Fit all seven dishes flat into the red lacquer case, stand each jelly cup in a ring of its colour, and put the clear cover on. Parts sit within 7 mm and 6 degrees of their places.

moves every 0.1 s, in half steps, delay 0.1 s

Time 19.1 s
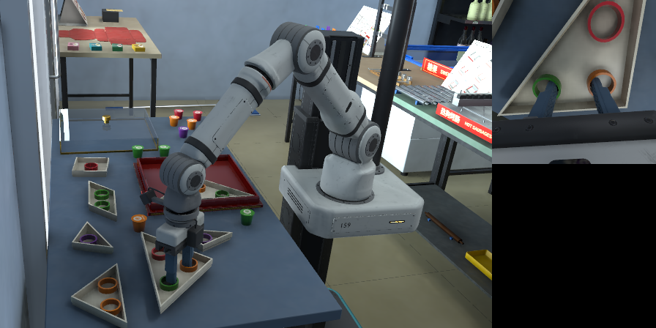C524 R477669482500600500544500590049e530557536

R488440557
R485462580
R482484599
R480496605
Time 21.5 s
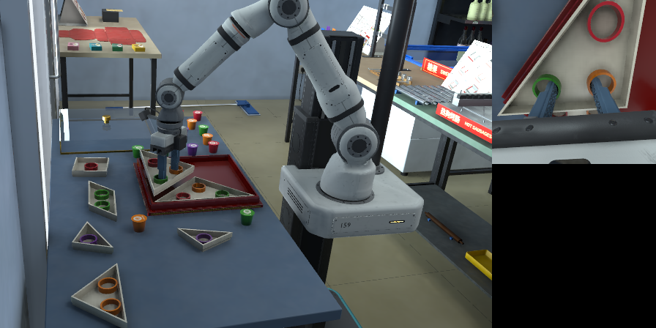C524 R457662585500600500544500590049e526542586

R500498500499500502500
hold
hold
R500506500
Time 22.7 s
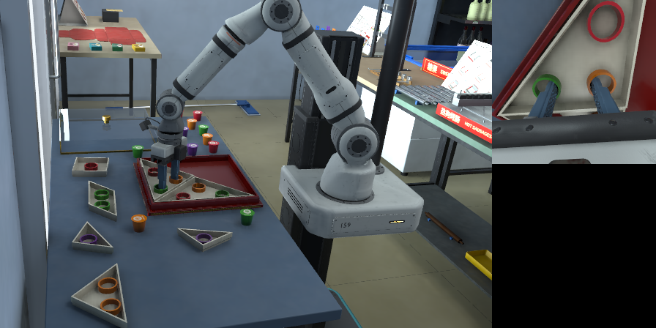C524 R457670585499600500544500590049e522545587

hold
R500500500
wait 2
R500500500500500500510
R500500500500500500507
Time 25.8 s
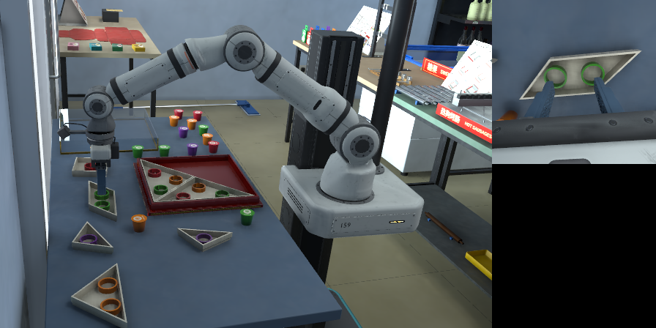C524 R417664561500600500475500597056e501568574

R497528501
R497538501
R500536500
R500530500
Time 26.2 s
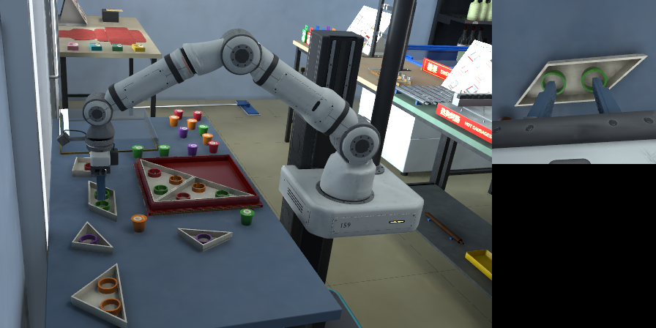C524 R416669561500600500474500596051e499570574

R500522500
R500512500
hold
hold
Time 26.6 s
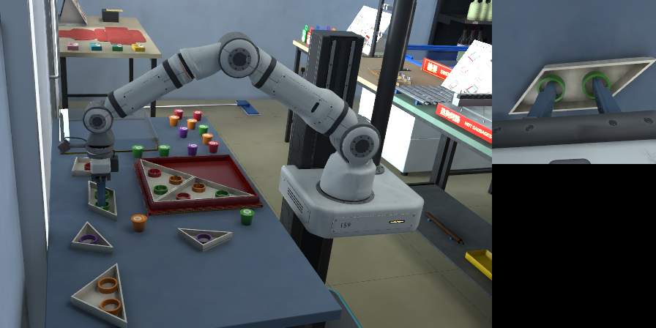C524 R416673561500600500474500597051e498573574

hold
R500500500500500500475
hold
hold
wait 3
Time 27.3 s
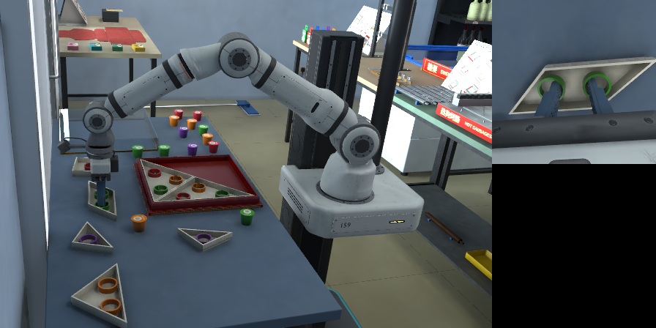C524 R416673561500600500474500596036e498573574

R500494500
R500484500
R505472503
R517462507
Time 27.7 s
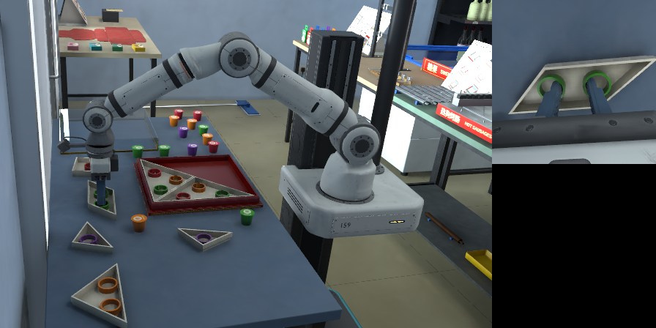C524 R416672561500600500474500596036e498572574

R534452513
R554444522
R573448532500498500500
R590460539
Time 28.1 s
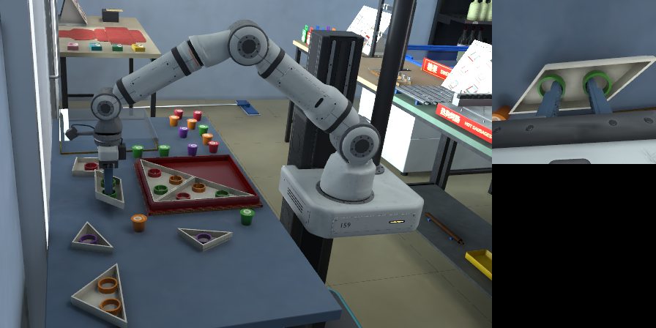C524 R422663563499600500474500597036e504563576

R600476542
R606490543501498498500
R607500546
R609502546
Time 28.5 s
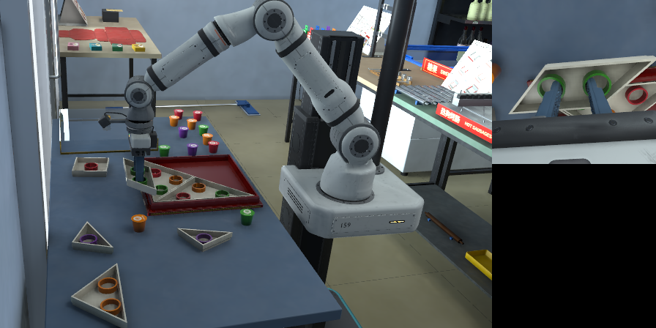C524 R441658571499600500472500596036e519548580

R609502546
R609502546501498498500
R607504546
R607506546
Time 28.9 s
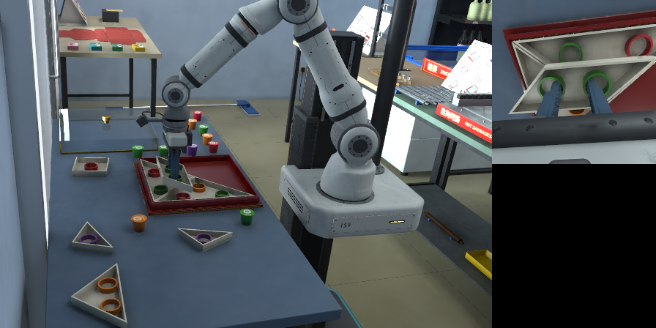C524 R463659581499600500472500596036e532538585

R607506546500498500500
R607506546
R600506542
R589506536
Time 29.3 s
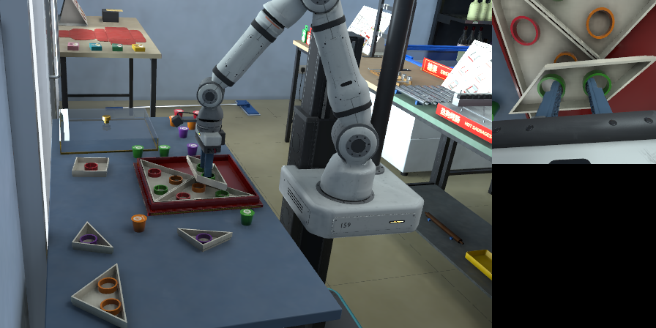C524 R485660590499600500470500595036e546531589

R571506529501498498500
R551504520
R529502513
R512500507
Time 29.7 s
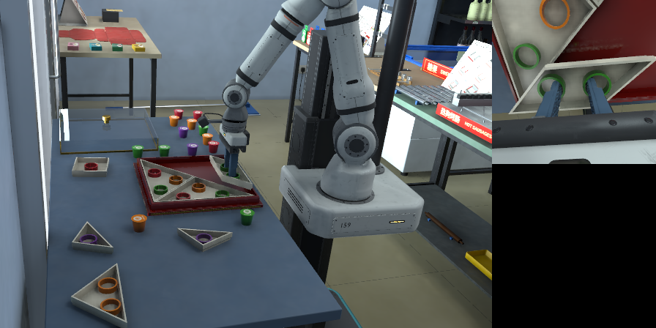C524 R500662596499600500469500595036e555528591

hold
hold
R500508500
R502518501500502500500
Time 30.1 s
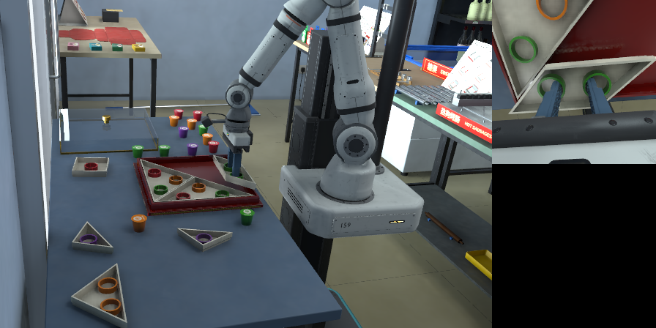C524 R502662597500600500469500595036e556528591

R502526501
R502526501
R502526501
R500524500
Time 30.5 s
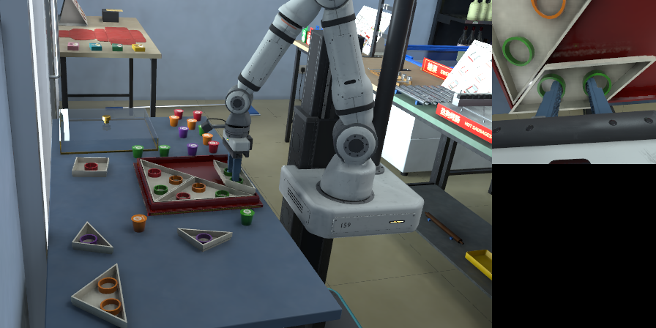C524 R502667597500600500470500595036e551530591

R500518500
R500512500
hold
hold
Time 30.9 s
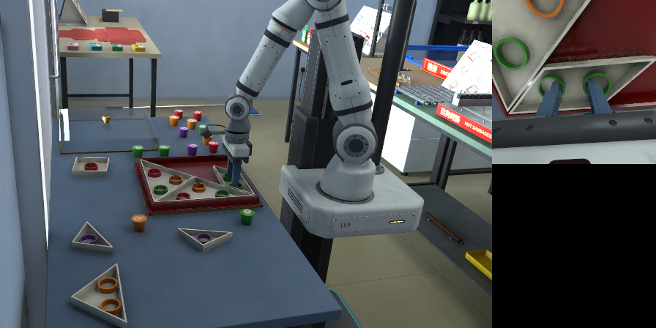C524 R502671598500600500470500595036e547531592

hold
R501500498500500500520
hold
hold
hold
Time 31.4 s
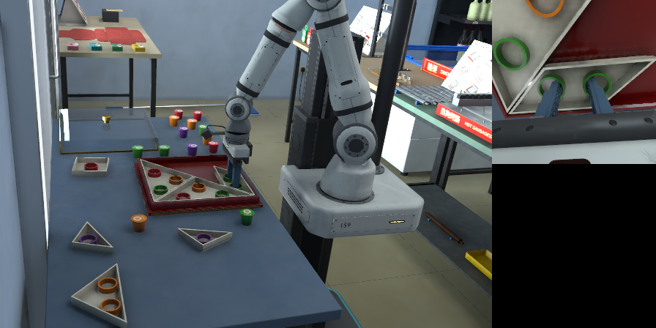C524 R502671597500600500470500595043e547531592

hold
hold
R500498500
R500482500
R497462496
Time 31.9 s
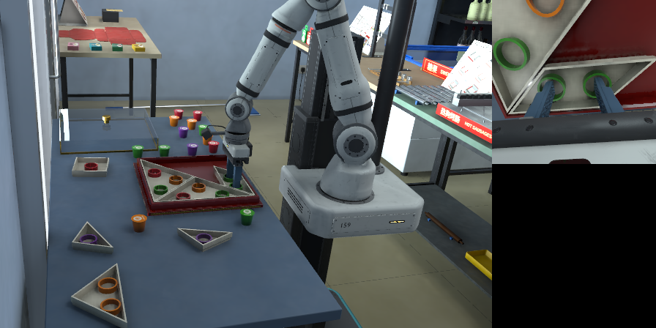C524 R502671597500600500470500595056e547531592

R491448484
R483448464
R470464432
R460484409
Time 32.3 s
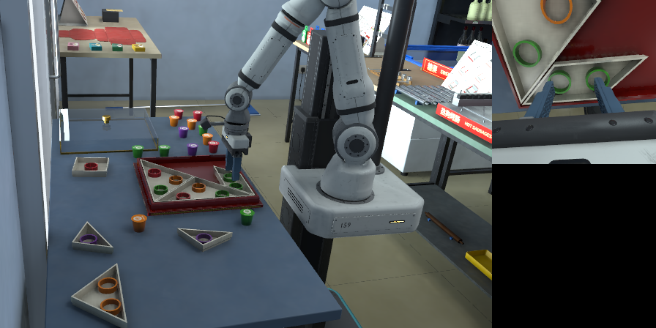C524 R500662594500600500470500595056e555528590

R454498394
R452502393
R455502392
R455502392
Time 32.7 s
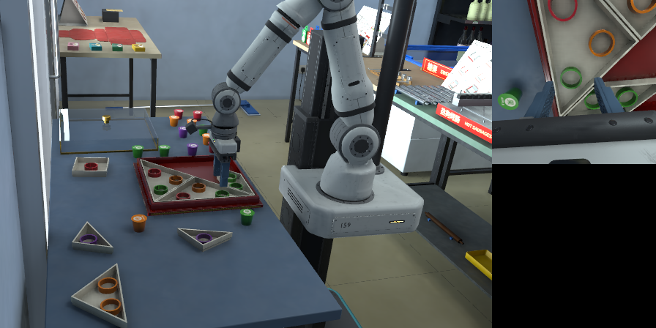C524 R492660574500600501470499595056e551530583

R452502393
R452504393
R452504393
R453504392
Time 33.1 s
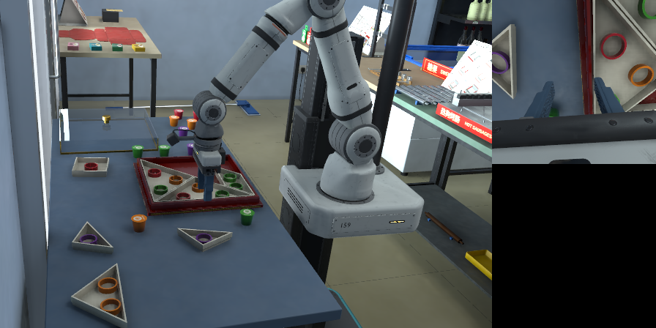C524 R483660553500600501470499595056e543534574

R453504392
R452506393
R452506393
R452504393
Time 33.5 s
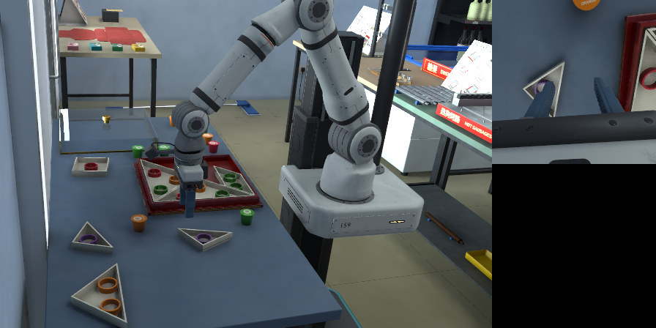C524 R473660531500600501470500595056e535540563

R452504393
R452504393
R452506393
R455506392
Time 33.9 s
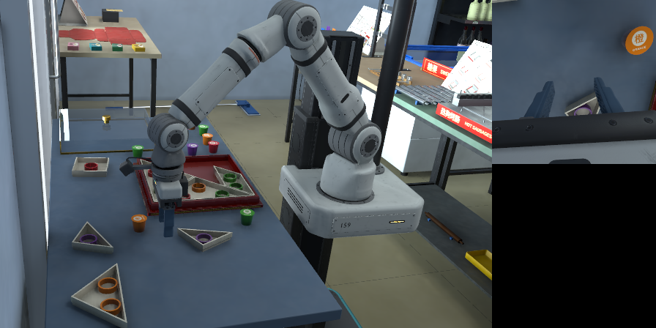C524 R464661510500600500470500595056e527549551

R454506394
R452506393
R452506393
R454506394
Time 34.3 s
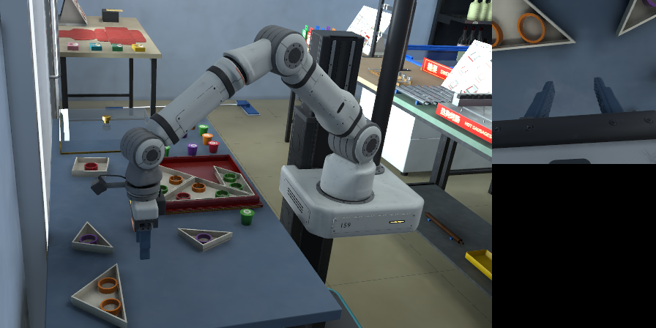C524 R455662488500600500470500595056e520563539

R459506406
R465506420499498502500
R475504441
R483502459
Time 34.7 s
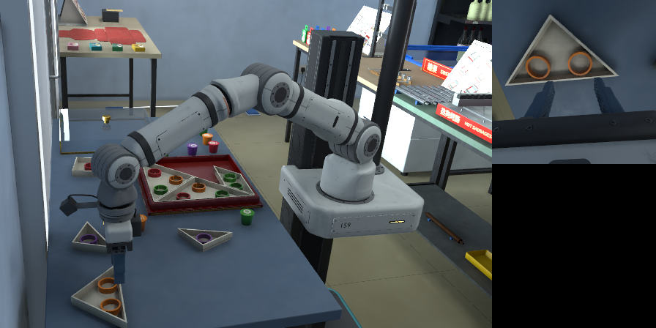C524 R447663469500600500470500595056e514582528

R490500481
R495500493
hold
R500500500
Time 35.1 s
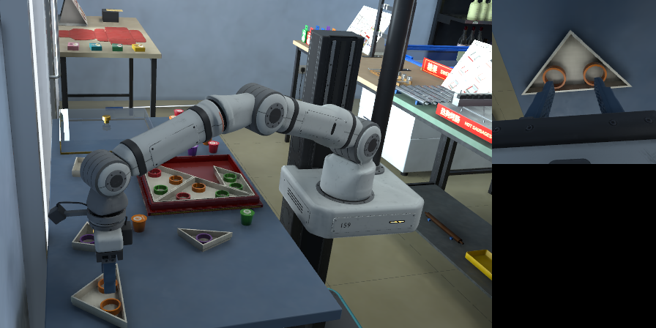C524 R444664463500600500470500595056e512590525

hold
R500506500
R499520502
R501534503
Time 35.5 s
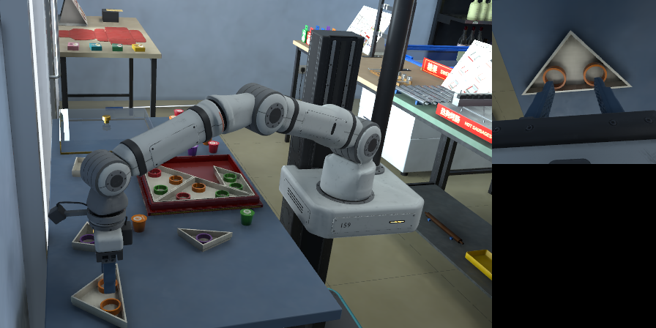C524 R444664463500600500470500595056e512590525

R501538503500502500500
R500534500
R500526500
R500516500
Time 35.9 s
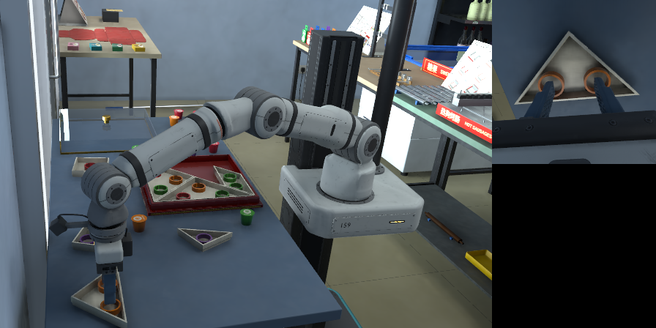C524 R444671464500600500470500595056e512592524

R500508500
hold
hold
hold
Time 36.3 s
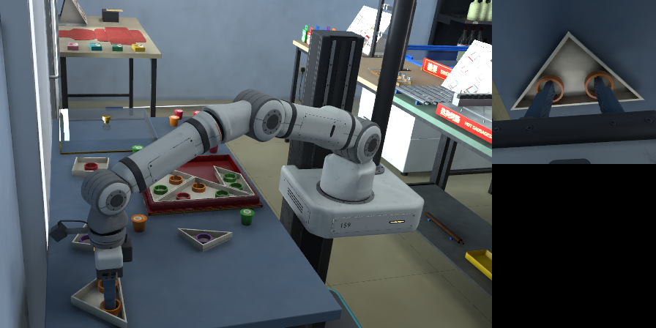C524 R444673464500600500470500595056e512593524

R500498500500500500476
hold
hold
hold
hold
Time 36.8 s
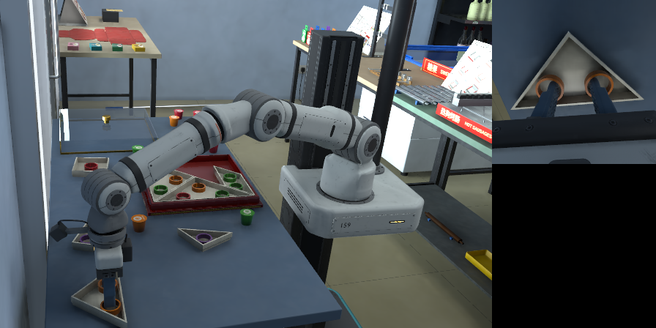C524 R444673464500600500470500595042e512593524

hold
R499494502
R500486500
R502474508500502500500
R508464520500508500500
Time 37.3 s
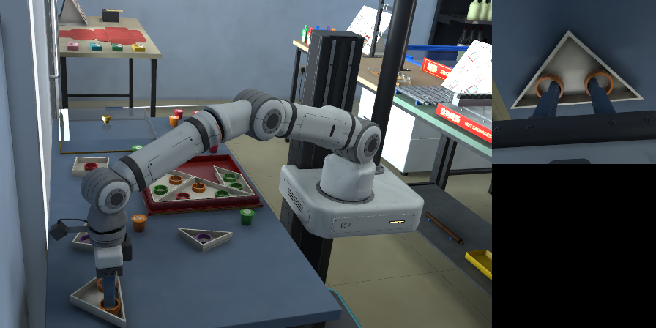C524 R444672464500600500470500595041e512593524

R511462544500518500500
R518466568500528500500
R525472590500536500500
R529474604500542500500
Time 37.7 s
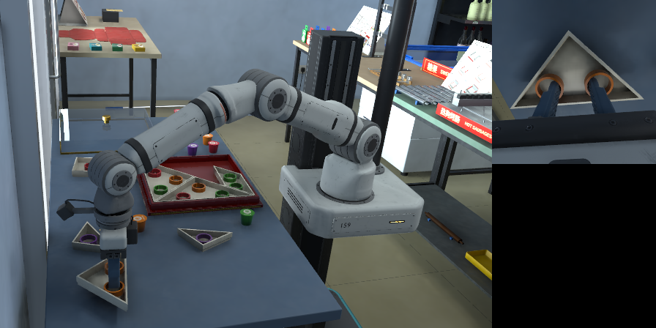C524 R446666472500600500481500598041e514580529

R531476612501546498500
R530478613501548498500
R530478613503548499500
R531478612502548501500
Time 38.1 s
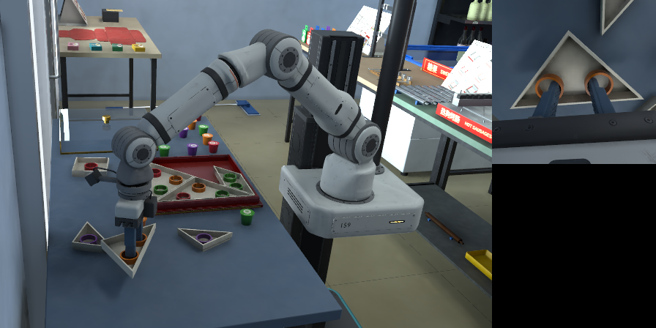C524 R452661493500600499512501599041e519561542

R533484613500546500500
R532490614500546500500
R530496613501548498500
R530498613503548499500
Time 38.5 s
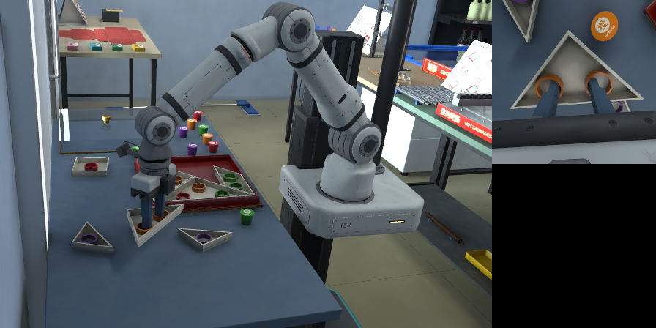C524 R458658516499600499544501590041e526549555

R530500613503548499500
R532500614500548500500
R532500614500548500500
R532500614500546500500
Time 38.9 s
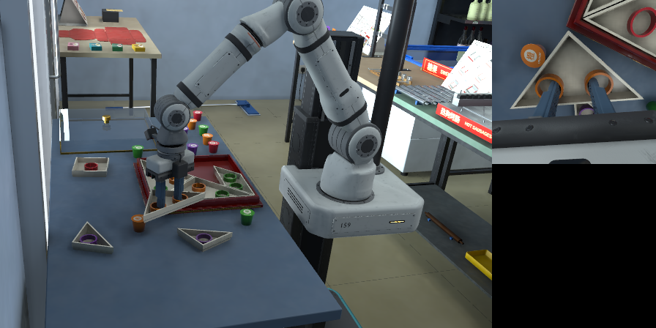C524 R465658539500600500571500570041e531541567

R530502613503546499500
R530504613503548499500
R530504613503548499500
R531502612500548500500
